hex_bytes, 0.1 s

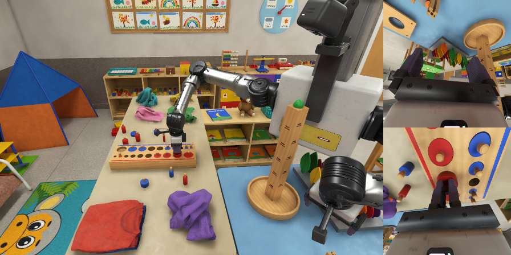R -75 663 883, 0 100 0, -3 0 100, 11. L 361 467 353, 32 91 24, -60 0 80, 94. Base. Camera 754, 0 51 86, 100 0 0

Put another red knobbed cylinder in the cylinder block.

80280183A800800800FFF800800800800800800000800800800
